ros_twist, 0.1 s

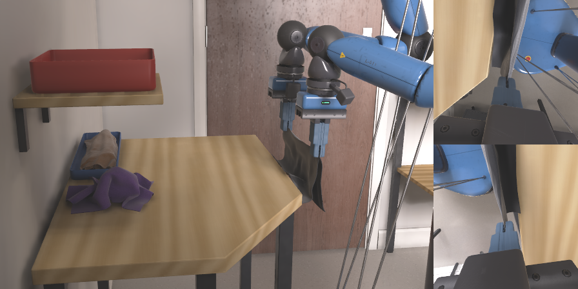R 263 -211 82, 4 0 -100, 100 3 4, 2. L 257 24 82, 4 0 -100, -100 -3 -4, 2. Base. Camera 614 1100 402, -13 -96 -27, -99 13 0

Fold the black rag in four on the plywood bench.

right_twist: {linear: {x: 0.000, y: 0.000, z: 0.000}, angular: {x: 0.00, y: 0.00, z: 0.00}}
right_gripper: {position: 0.001}
left_twist: {linear: {x: -0.002, y: 0.000, z: -0.004}, angular: {x: 0.00, y: 0.00, z: 0.00}}
left_gripper: {position: 0.000}
cmd_vel: {linear: {x: 0.000, y: 0.000}, angular: {z: 0.00}}
